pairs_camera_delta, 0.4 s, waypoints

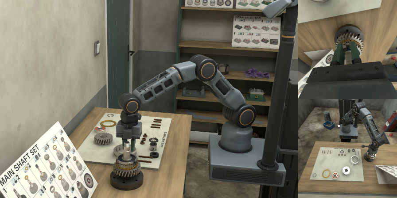R -81 195 1408, -2 94 34, 99 7 -12, 20. Base. Camera 793, 2 -94 -34

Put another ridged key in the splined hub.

position x=+18 y=-52 z=+80 rotation rx=-0.2 ry=+0.4 rz=+0.2 grip=+10 | base forward=+0 left=+0 turn_left=+0.0
